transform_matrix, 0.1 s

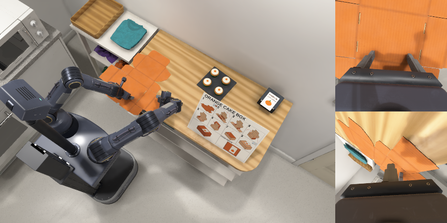R 553 -227 74, 21 72 -66, -75 -31 -58, 0. L 471 -20 17, 40 0 -92, -1 -100 0, 90. Base. Camera -42 -704 1671, 31 21 -93, 55 -83 0
right matrix: 0.628 -0.749 0.210 0.553 -0.615 -0.312 0.724 -0.227 -0.477 -0.584 -0.657 0.074; gripper: 0.000
left matrix: 0.916 -0.007 0.400 0.471 -0.007 -1.000 -0.002 -0.020 0.400 -0.001 -0.916 0.017; gripper: 0.090
base: 0.000 0.000 0.000

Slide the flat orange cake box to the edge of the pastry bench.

right matrix: 0.434 -0.866 0.248 0.587 -0.542 -0.031 0.840 -0.220 -0.720 -0.499 -0.483 0.092
left matrix: 0.920 -0.007 0.393 0.461 -0.008 -1.000 0.000 -0.020 0.393 -0.003 -0.920 0.012
